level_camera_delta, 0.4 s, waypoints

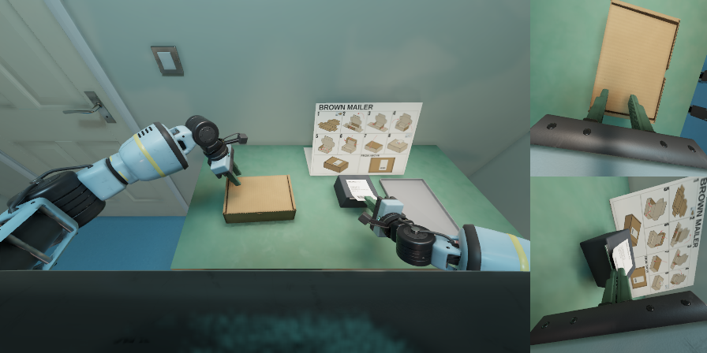R 351 522 336, 2 47 88, 0 -88 47, 0. L -97 483 406, 34 94 2, 6 0 -100, 36. Base. Head 0 50. Camera 619, 0 76 65, 100 0 0

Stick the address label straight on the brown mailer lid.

R496404555446499501501 L500500500 B500500500
